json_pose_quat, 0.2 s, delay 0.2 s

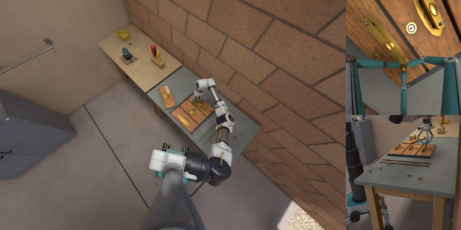R 655 -105 29, -1 -1 -100, 21 98 -1, 19, tips 0 -15 167, 15 8 168, -13 9 167. Base. Camera 35 6 1125, 35 8 -93, 21 -98 0
{"arm": {"position": [0.655, -0.105, 0.029], "rotation": [0.002, -0.107, -0.994, 0.003], "gripper": 0.019, "thumb": [0.000, -0.015, 0.167], "index": [0.015, 0.008, 0.168], "middle": [-0.013, 0.009, 0.167]}, "base": [0.000, 0.000, 0.000]}

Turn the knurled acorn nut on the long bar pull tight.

{"arm": {"rotation": [0.003, 0.465, -0.885, 0.001], "gripper": 0.021, "thumb": [0.000, -0.016, 0.167], "index": [0.016, 0.009, 0.168], "middle": [-0.015, 0.009, 0.167]}}
